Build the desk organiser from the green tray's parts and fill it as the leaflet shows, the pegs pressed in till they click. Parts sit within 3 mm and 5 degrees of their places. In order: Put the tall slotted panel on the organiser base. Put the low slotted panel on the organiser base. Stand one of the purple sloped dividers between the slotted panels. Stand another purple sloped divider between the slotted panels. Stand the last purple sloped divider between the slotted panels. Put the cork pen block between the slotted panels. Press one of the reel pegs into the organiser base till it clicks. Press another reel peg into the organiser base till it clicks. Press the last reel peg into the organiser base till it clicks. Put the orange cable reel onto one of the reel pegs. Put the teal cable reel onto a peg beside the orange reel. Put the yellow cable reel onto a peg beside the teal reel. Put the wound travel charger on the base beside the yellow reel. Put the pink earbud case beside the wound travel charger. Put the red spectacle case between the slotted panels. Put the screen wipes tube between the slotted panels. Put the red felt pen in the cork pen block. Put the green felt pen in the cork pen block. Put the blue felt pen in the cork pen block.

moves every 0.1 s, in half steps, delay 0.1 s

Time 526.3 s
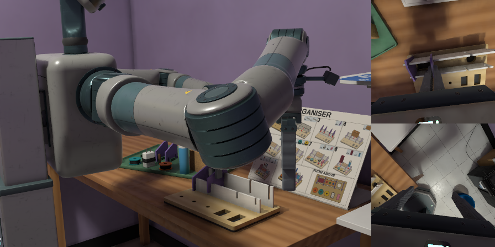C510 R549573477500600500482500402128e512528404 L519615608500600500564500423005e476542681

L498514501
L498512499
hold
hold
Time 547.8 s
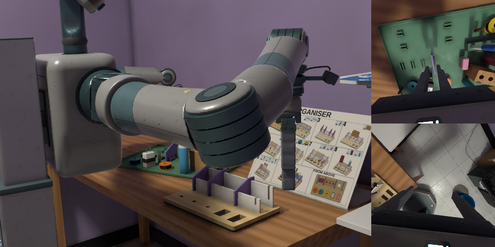C510 R549573477500600500482500402128e512528404 L477609725500600500585500447024e393534710

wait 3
L501498498
hold
hold
L499510498
L498524499
L498546499
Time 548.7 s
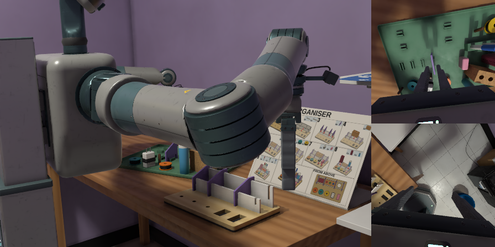C510 R549573477500600500482500402128e512528404 L477609725500600500585500447024e393534710

L500560500
L498560499
L501550498
L499532498
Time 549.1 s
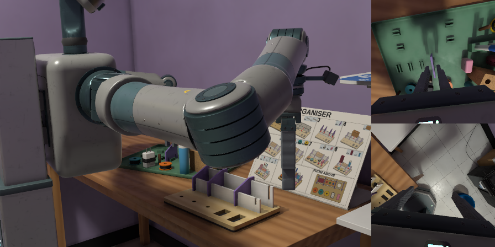C510 R549573477500600500482500402128e512528404 L477617725500600500585500447024e394537710

hold
hold
hold
hold
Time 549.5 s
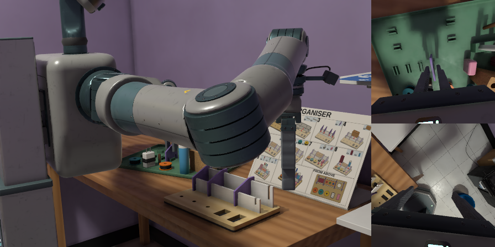C510 R549573477500600500482500402128e512528404 L477621725500600500585500447024e395538710

L498498499500498500476
hold
hold
hold
